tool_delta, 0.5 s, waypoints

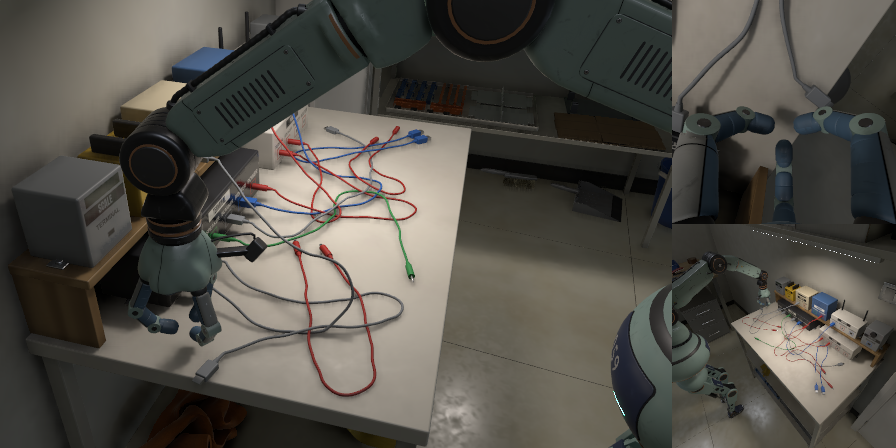R -166 524 558, 0 100 0, -30 0 -95, 22, tips 0 -19 133, 17 10 133, -17 10 133. Base. Camera 565, 2 54 84, 100 -4 0

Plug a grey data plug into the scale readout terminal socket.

R512498510500500502492t500504498i494497497m506497497
